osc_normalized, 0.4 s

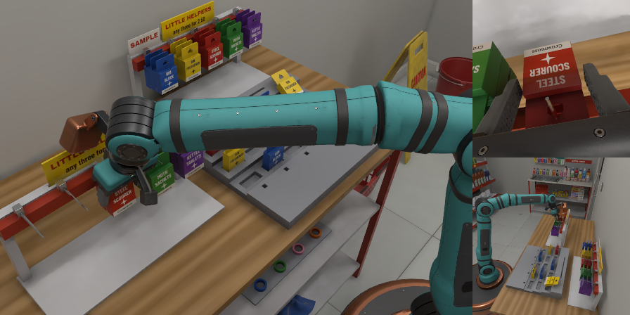R 769 216 174, 38 -13 -92, 33 94 0, 69. Camera 313 716 854, 28 -68 -68, -91 -40 2

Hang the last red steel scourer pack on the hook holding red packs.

[-0.108, 0.041, 0.255, 0.000, 0.000, 0.000, -0.25]
